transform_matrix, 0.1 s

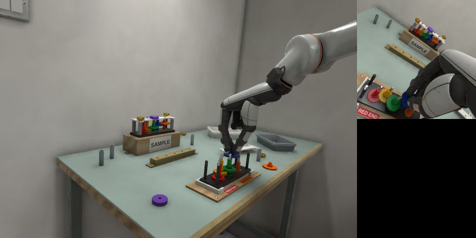R 479 258 899, 5 4 -100, 84 55 6, 0, tips 22 55 177, 34 76 178, 9 78 179, -14 58 87, -30 57 78. Base. Camera -83 515 1065, 97 -16 -17, -15 -99 7
matrix: -0.548 0.835 0.050 0.479 0.837 0.546 0.038 0.258 0.004 0.063 -0.998 0.899; gripper: 0.000; thumb: 0.022 0.055 0.177; index: 0.034 0.076 0.178; middle: 0.009 0.078 0.179; ring: -0.014 0.058 0.087; little: -0.030 0.057 0.078
base: 0.000 0.000 0.000

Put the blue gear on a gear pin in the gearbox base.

matrix: -0.547 0.835 0.051 0.479 0.837 0.546 0.038 0.257 0.004 0.063 -0.998 0.893; thumb: 0.021 0.061 0.175; index: 0.033 0.074 0.178; middle: 0.008 0.074 0.177
